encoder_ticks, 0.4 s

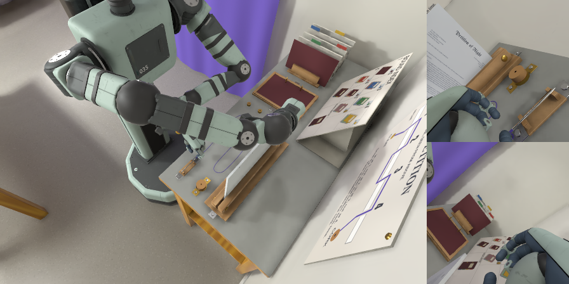R joints 111 0 42 53 -26 -48 -59, 566 126 1044, -1 34 -94, -7 94 34, 11, tips 14 23 91, 14 56 92, 5 36 62, -9 34 56. L joints 49 16 81 120 1 98 -77, 348 -57 796, 14 -13 -98, -99 0 -14, 11, tips 14 -23 90, 15 -56 91, 5 -37 63, -9 -34 56. Torso joints 719. Base. Camera 678 -334 1620, -33 38 -86, 75 66 0
3308,2043,2526,2649,1749,1502,1378,11,14,23,91,14,56,92,5,36,62,-9,34,56,2601,2230,2973,3417,2054,3163,1173,11,14,-23,90,15,-56,91,5,-37,63,-9,-34,56,719,0,0,2048

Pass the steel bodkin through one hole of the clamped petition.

3309,2043,2526,2652,1748,1503,1378,11,14,23,91,15,56,91,5,36,62,-9,34,56,2618,2228,2929,3371,2055,3116,1218,11,14,-23,90,14,-56,92,5,-37,63,-9,-33,56,719,0,0,2048
